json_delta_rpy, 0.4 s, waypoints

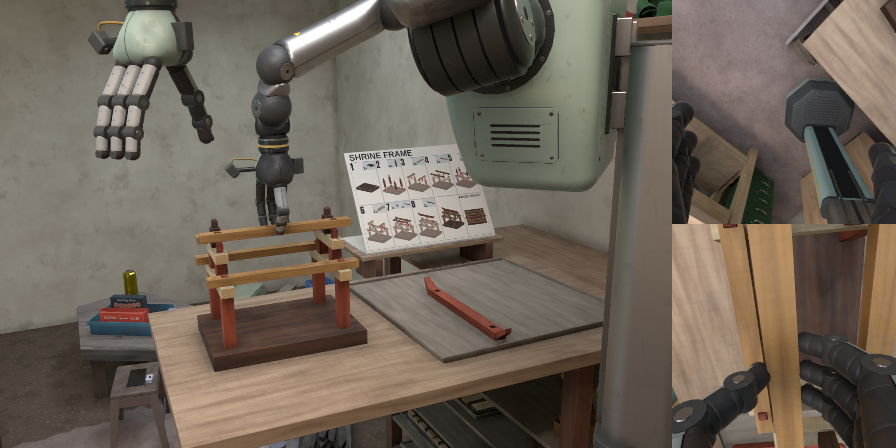R 573 -122 260, 2 -2 -100, 74 -67 3, 18, tips 0 -19 144, 23 17 146, 0 17 146, -23 18 146. L 429 317 485, 0 0 -100, 0 -100 0, 126, tips 0 76 145, 23 -74 147, 0 -74 147, -23 -74 147. Base. Camera -117 880 559, 47 -85 -24, -88 -48 -3

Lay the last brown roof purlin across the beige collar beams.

{"right": {"position": {"x": 0.3, "y": -0.2, "z": -9.4}, "grip": 0.03, "thumb": {"thumb_x": 0.0, "thumb_y": 18.0, "thumb_z": -8.0}, "index": {"index_x": 0.0, "index_y": -11.0, "index_z": -4.0}, "middle": {"middle_x": 0.0, "middle_y": -10.0, "middle_z": -3.7}, "ring": {"ring_x": 0.0, "ring_y": -10.9, "ring_z": -3.9}}, "left": {"position": {"x": -0.3, "y": -0.3, "z": 0.2}, "rotation": {"roll": 0.1, "pitch": 0.0, "yaw": 0.0}}, "base": {"forward": -0.2, "left": 0.1, "turn_left": 0.0}}
